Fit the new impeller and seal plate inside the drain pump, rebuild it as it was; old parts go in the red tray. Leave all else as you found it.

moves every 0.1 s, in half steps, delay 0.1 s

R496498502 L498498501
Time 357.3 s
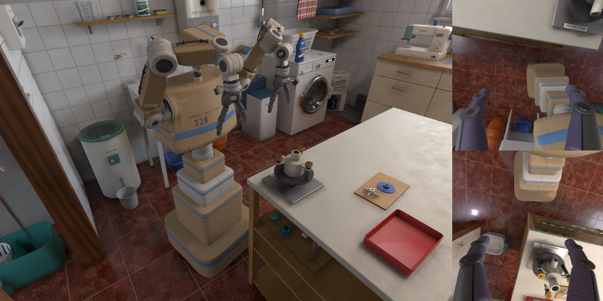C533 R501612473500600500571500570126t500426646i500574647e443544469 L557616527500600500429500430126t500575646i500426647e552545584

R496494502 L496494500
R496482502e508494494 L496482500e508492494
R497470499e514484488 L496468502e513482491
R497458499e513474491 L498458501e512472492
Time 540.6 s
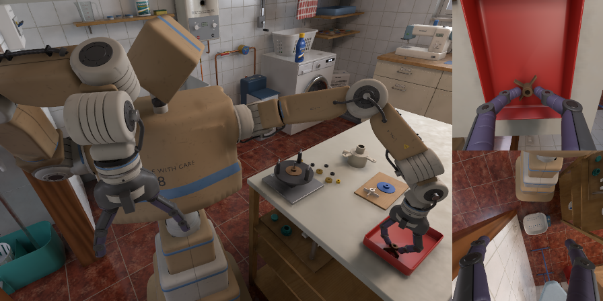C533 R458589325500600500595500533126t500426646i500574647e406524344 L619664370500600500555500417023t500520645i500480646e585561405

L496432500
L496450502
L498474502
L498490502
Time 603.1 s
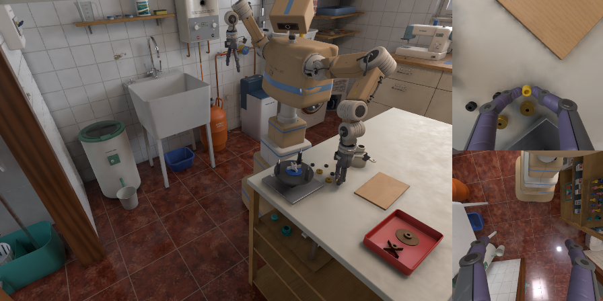C533 R505589604500600500538500408126t500426646i500574647e521524657 L607669450500600500480500402012t500513646i500484647e634562484

L502484503t500488494i500519491
L502474503t500484492i500525487
L502464503
L502460503i500524489
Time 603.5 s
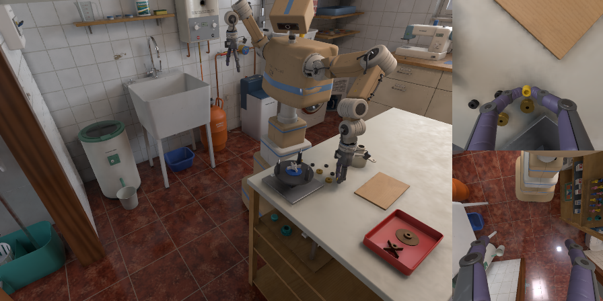C533 R505589604500600500538500408126t500426646i500574647e521524657 L607667450500600500480500402009t500512645i500486646e634560485

L502472503i500523489
hold
L501496502
hold
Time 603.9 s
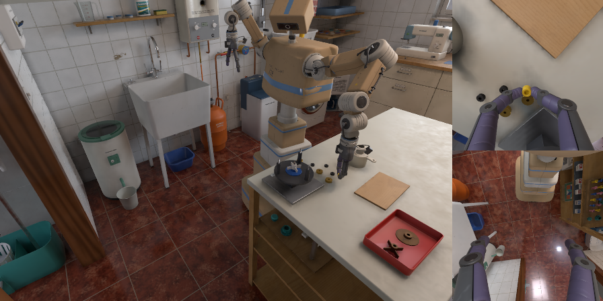C533 R505589604500600500538500408126t500426646i500574647e521524657 L607662451500600500480500402009t500512645i500486645e634556486

L498494504
L483484503499504498500
L463470502499508498500
L436452503500516500500
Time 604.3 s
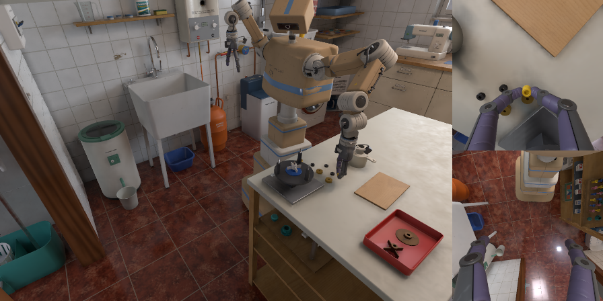C533 R505589604500600500538500408126t500426646i500574647e521524657 L607661451500600500480500402009t500512645i500486645e634556486

L415436504500522500500
L403428504500528500500
L401428504501530502500
L401432504501532502500
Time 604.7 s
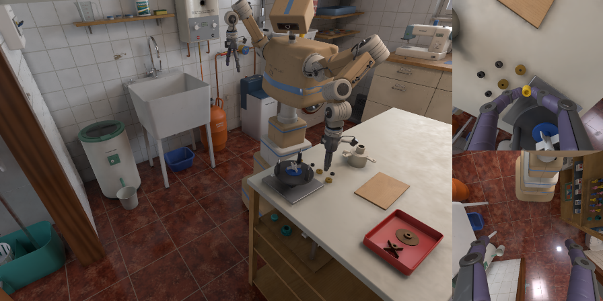C533 R505589604500600500538500408126t500426646i500574647e521524657 L589649450501600499464499407009t500512645i500486645e624551486

L401436504501530502500
L406452505500526500500
L418472505500520500500
L448500504501512502500
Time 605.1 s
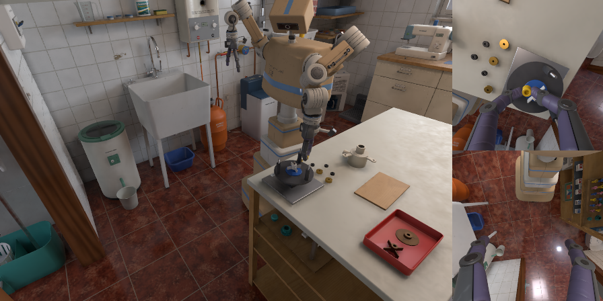C533 R505589604500600500538500408126t500426646i500574647e521524657 L568637451501600500445500416009t500512645i500486645e606544489

L476520503499506503500
L497516502499502503500
L501504502
hold
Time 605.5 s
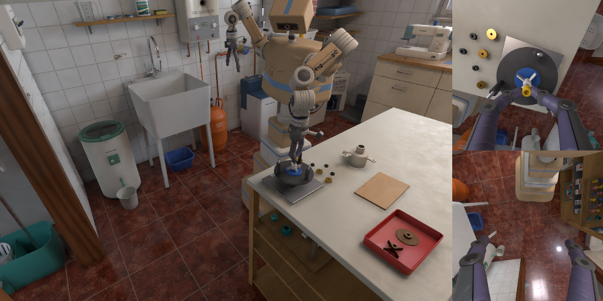C533 R505589604500600500538500408126t500426646i500574647e521524657 L561639451500600500440500420009t500512645i500486645e599546489

hold
L502498503
L502500503
L502502503
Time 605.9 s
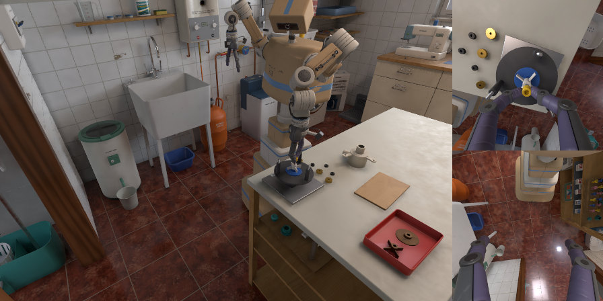C533 R505589604500600500538500408126t500426646i500574647e521524657 L560639451500600500440500420009t500512645i500486645e599546489

L502502503
L502502503
L501504502
L501504502
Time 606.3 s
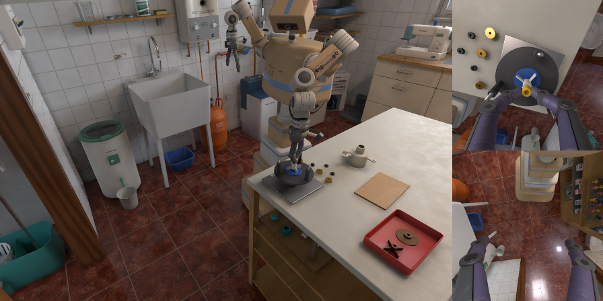C533 R505589604500600500538500408126t500426646i500574647e521524657 L560640451500600500440500420009t500512645i500486645e599546488

L502506503
L502508503
L502508503
L502508503
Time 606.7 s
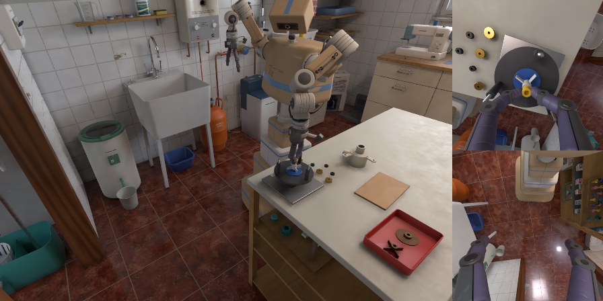C533 R505589604500600500538500408126t500426646i500574647e521524657 L560641451500600500440500420008t500512645i500486645e599547488

hold
L502508503
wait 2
L502502503
L502496503
L502488503
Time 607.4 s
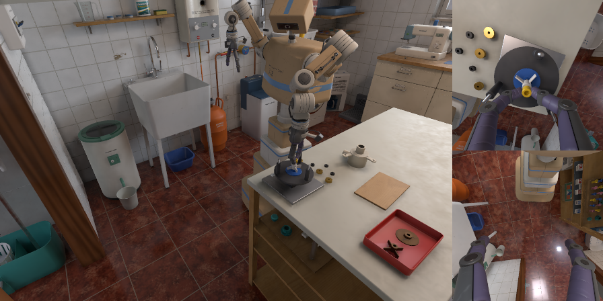C533 R505589604500600500538500408126t500426646i500574647e521524657 L560641451500600500440500420008t500512645i500487645e599547488

L502480503
L500482504
hold
L502494503
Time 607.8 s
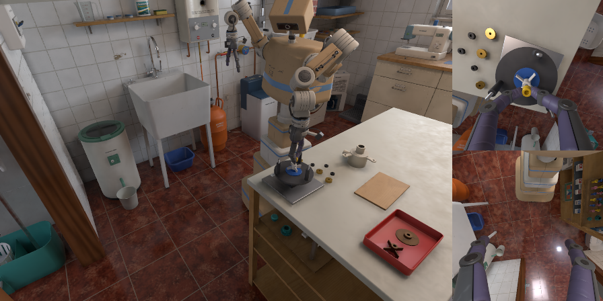C533 R505589604500600500538500408126t500426646i500574647e521524657 L560639451500600500440500420008t500512645i500486645e599546489

hold
L502496503
hold
L513498506500498500500
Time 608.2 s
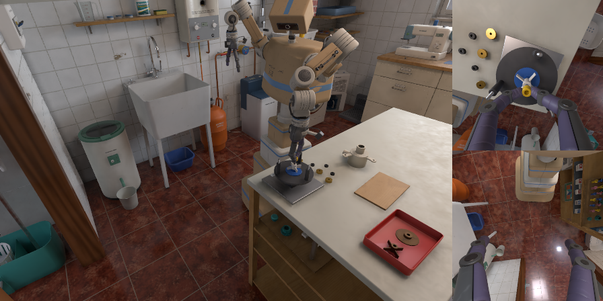C533 R505589604500600500538500408126t500426646i500574647e521524657 L560639451500600500440500420008t500512645i500486645e599546489

L533500507500496500500
L561502511500490500500
L591504516500482500500
L610508520500478500500
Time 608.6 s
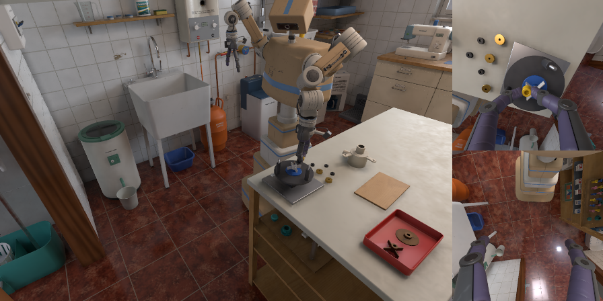C533 R505589604500600500538500408126t500426646i500574647e521524657 L570640452500600500445500416008t500512645i500486645e606545488

L615508522499476498500e600506508
L618508522499472498500e596504517
L619510524499468498500e590502526
L619510524501466497500
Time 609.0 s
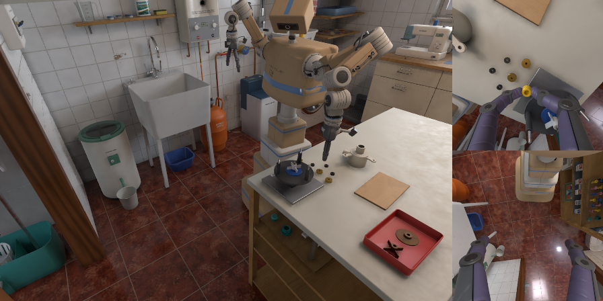C533 R505589604500600500538500408126t500426646i500574647e521524657 L594642456499600499462499408009t500512645i500486645e629546490

L621508523501466497500
L619508519500466500500
L620510521500466500500
L620510521501464497500
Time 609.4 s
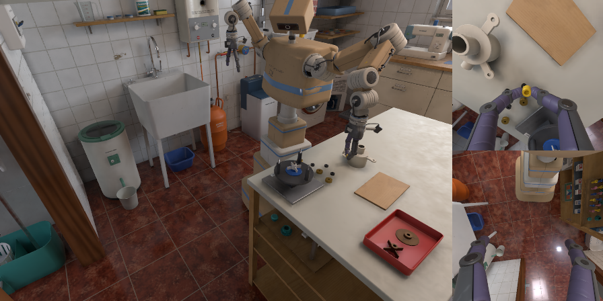C533 R505589604500600500538500408126t500426646i500574647e521524657 L619645460499600499486499401009t500512645i500486645e646545499

L620510521501464497500
L620512521502464499500
L617514523500466500500
L618516522499466498500
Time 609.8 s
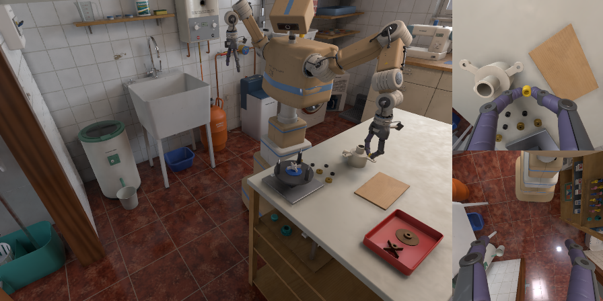C533 R505589604500600500538500408126t500426646i500574647e521524657 L645648464499600500513500401009t500512645i500486645e656545508

L615518522499468498500
L617522521501470497500
L617526521501472497500
L612536519499474498500
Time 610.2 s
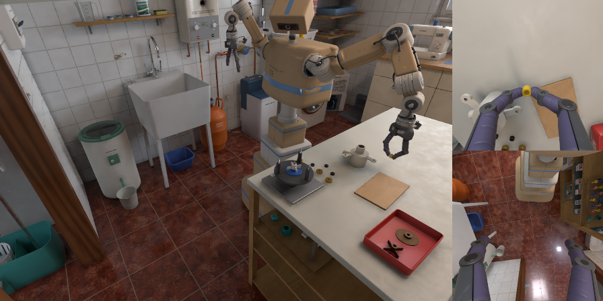C533 R505589604500600500538500408126t500426646i500574647e521524657 L666653468499600500533500406009t500512645i500486645e664548514

L601546517499476498500
L578550515499480498500
L543546508499488498500
L517536504499494498500
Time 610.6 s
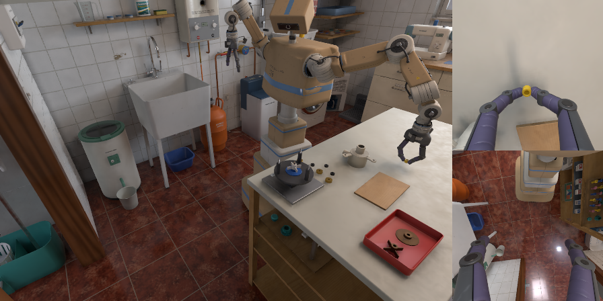C533 R505589604500600500538500408126t500426646i500574647e521524657 L689664472499600500550500413009t500512645i500486645e669557514

L504526502
L499514503
L499504503
hold
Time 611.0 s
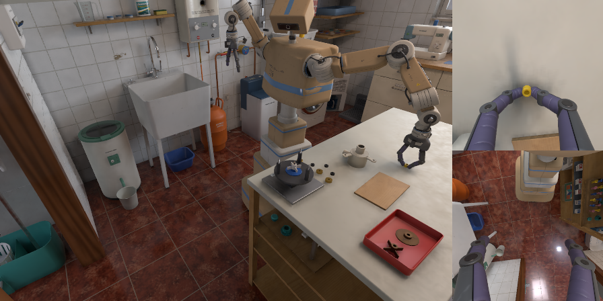C533 R505589604500600500538500408126t500426646i500574647e521524657 L690669472500600500551500414009t500512645i500486645e670562513

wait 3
Lt500492497i500512496
Lt500501500i500501500
Lt500502500i500498500
Lt500504500i500496500
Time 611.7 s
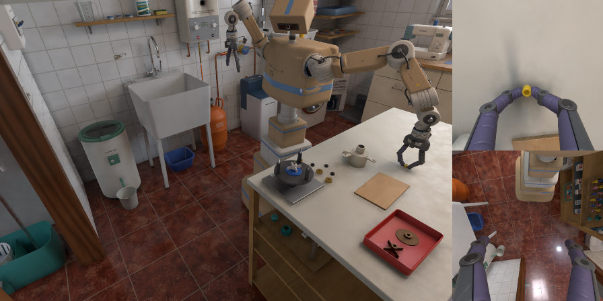C533 R505589604500600500538500408126t500426646i500574647e521524657 L689669472500600500551500414010t500513645i500486646e670562513

L502496503498500504500t500507500i500494500
L502494503495500510500t500507500i500494500
L503492505488500519500i500497500
L506492506484500524500
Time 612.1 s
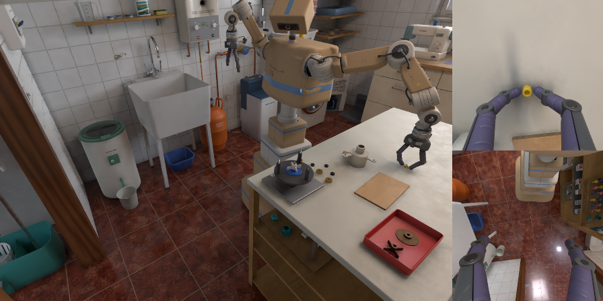C533 R505589604500600500538500408126t500426646i500574647e521524657 L689669472497600498551500414023t500520645i500480646e671563514

L506494506483500530500i500500501
L505496504482500531500t500501501
L505498504480500532500
L506498506480500532500
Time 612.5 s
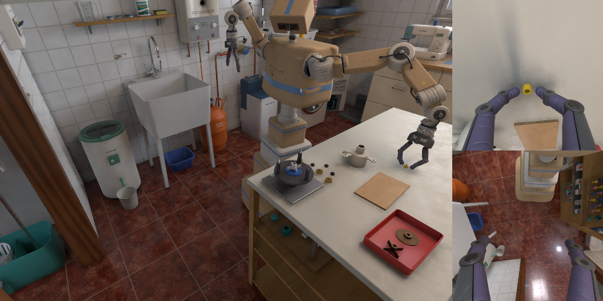C533 R505589604500600500538500408126t500426646i500574647e521524657 L690668472477596486551500414026t500522646i500479647e677567522

L506500506481500533500
L504502507481500533500
L503504505482500531500
L503504505483500525500
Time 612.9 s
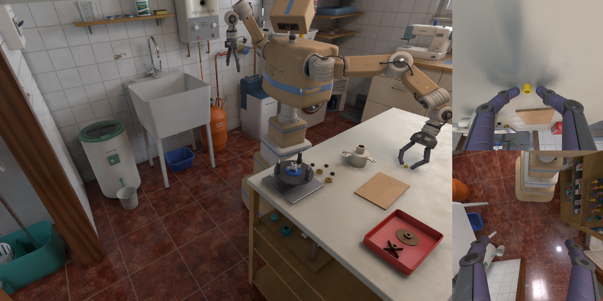C533 R505589604500600500538500408126t500426646i500574647e521524657 L690668472457587475551500414027t500522646i500479647e681578528

L502504503487500520500
L502502503492500514500
L499500503495500508500i500499500
hold
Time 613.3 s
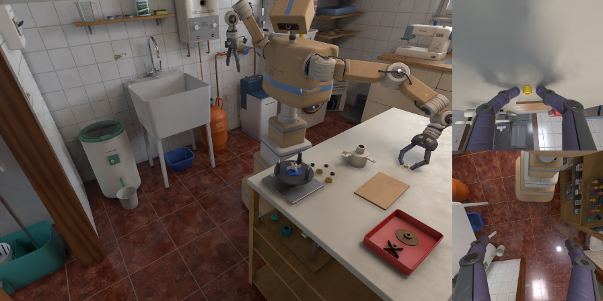C533 R505589604500600500538500408126t500426646i500574647e521524657 L691669473442574465551500414027t500522646i500479647e681589528

hold
Li500499500
Lt500494500i500505500
L498500501
L498502501502500499500t500494500i500505500
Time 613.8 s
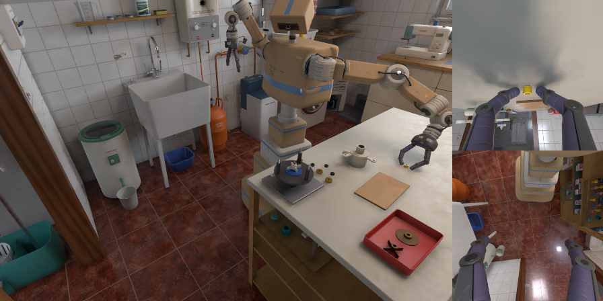C533 R505589604500600500538500408126t500426646i500574647e521524657 L691669473441573465551500414027t500522646i500479647e681590528

Lt500494500i500505500
Lt500493499i500505500
Lt500493499i500505500
Lt500493499i500505500
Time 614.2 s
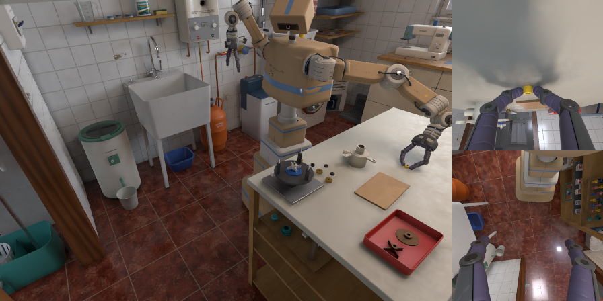C533 R505589604500600500538500408126t500426646i500574647e521524657 L691669472442573464551499414014t500517647i500486647e681590528

Lt500495498i500504498
L498502504t500490496i500513495
L498498504504498495500t500485493i500520490
L497494502508498490500t500483492i500522489
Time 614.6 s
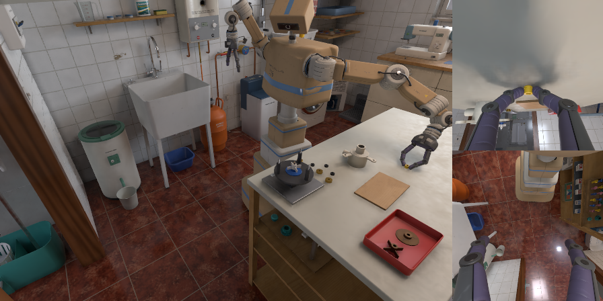C533 R505589604500600500538500408126t500426646i500574647e522524657 L691669472441573464551499414011t500515647i500487647e681590528

L497488502513500483500
L496484500515500479500t500489495i500515493
L496482500516500473500t500493498i500510496
L496484500517500470500
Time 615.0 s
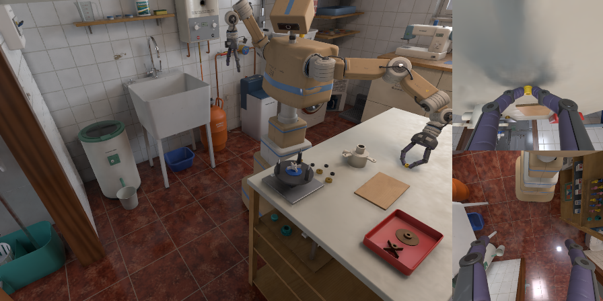C533 R505589604500600500538500408126t500426646i500574647e521524657 L691669472449580469552500414009t500514646i500488646e681581529

L496488500518500469500
L494494499518500472500
L494496499518502472500
L496496500517502470500
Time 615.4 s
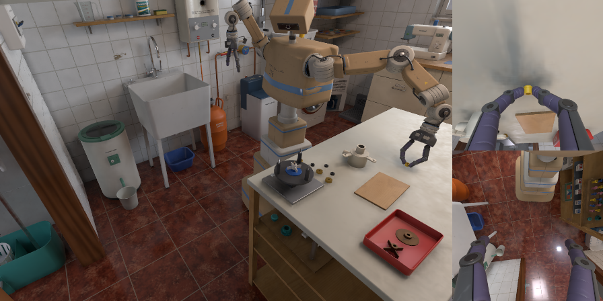C533 R505589604500600500538500408126t500426646i500574647e521524657 L690667472470593482552500415010t500514646i500488646e678569525

L496496500517500470500
L494496499517500470500
L497496499518500472500
L497496499520500471500
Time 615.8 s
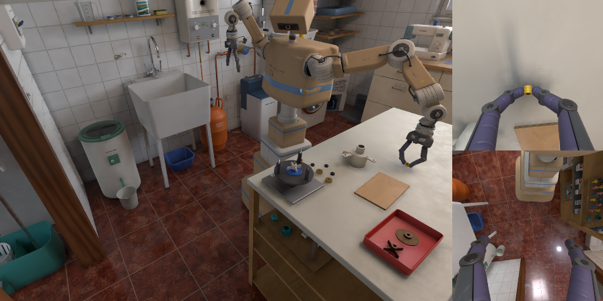C533 R505589604500600500538500408126t500426646i500574647e521524657 L690667472490599494551500414010t500514646i500488646e673562517

L494498499517500470500e467496452
L494498499517500470500
L496498500517500470500
L497498499518500472500
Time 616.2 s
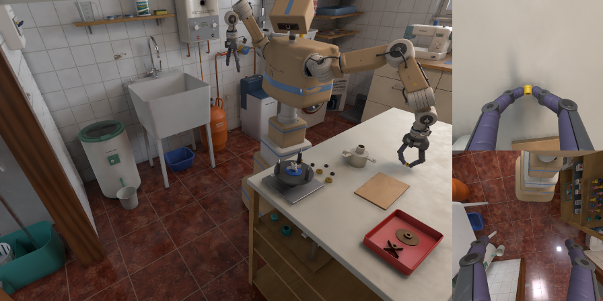C533 R505589604500600500538500408126t500426646i500574647e521524657 L689667472512599507551500414010t500514646i500488646e666560507

L497498499518500472500
L497500499517500470500
L496500500517500470500
L497500499517500470500
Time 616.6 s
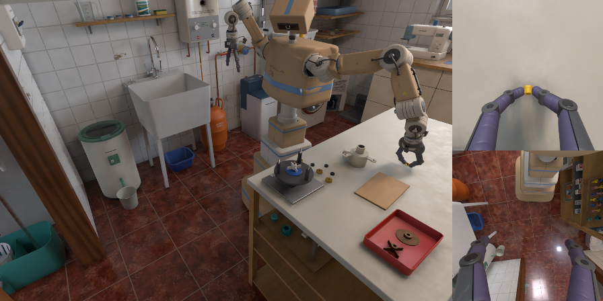C533 R505589604500600500538500408126t500426646i500574647e521524657 L689667471533592520551500414010t500514646i500488646e656563496

L497504499518500469500
L498508501517500470500t500490496i500513494
L497510502516500473500t500489495i500515493
L497512502514500474500t500491496i500513494
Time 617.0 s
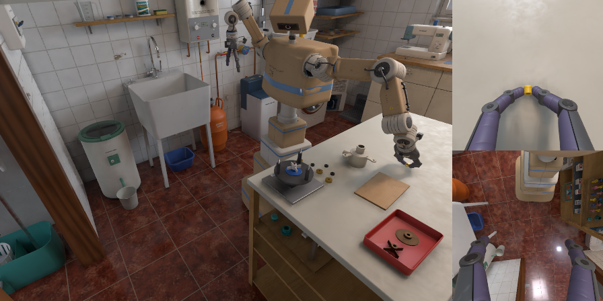C533 R505589604500600500538500408126t500426646i500574647e521524657 L689667471549582530552500414010t500514646i500488646e646572487

L499510503512500481500t500492497i500510496
L499508503509500487500
L499504503503500493500i500512495
Lt500490496i500515494
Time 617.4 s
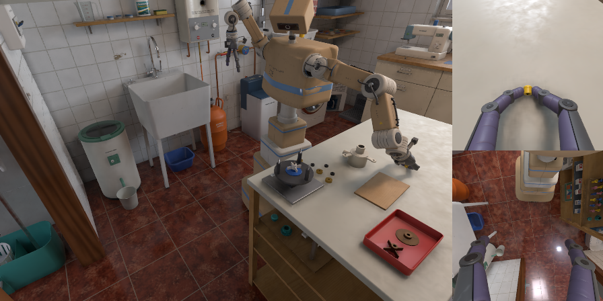C533 R505589604500600500538500408126t500426646i500574647e521524657 L689670471562568538552500415010t500514646i500487646e639584483

Lt500489496i500517493
Lt500487495i500519492
Lt500490496i500515494
L500500504t500497499i500505498
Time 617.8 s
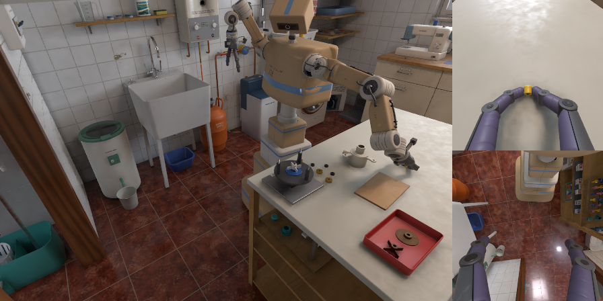C533 R505589604500600500538500408126t500426646i500574647e521524657 L689670471564567538552499415009t500514646i500488646e639585482

L500500504499502503500t500501500i500499500
Lt500503500i500497500
Lt500505500i500495500
L503496501497502507500t500509500i500491500
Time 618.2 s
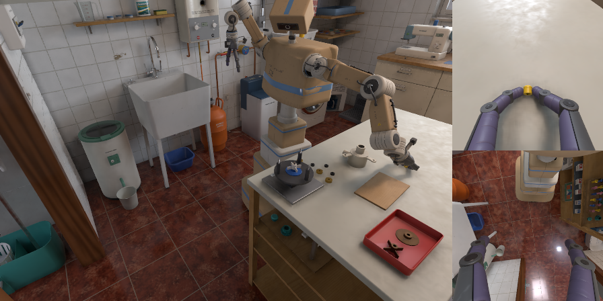C533 R505589604500600500538500408126t500426646i500574647e521524657 L689670471564567538551500414013t500515646i500486646e639585483

L503494501493502511500t500510500i500490500
L505490504488500519500
L503488505486500526500t500501500i500498500
L504488507482500531500t500498500i500501500
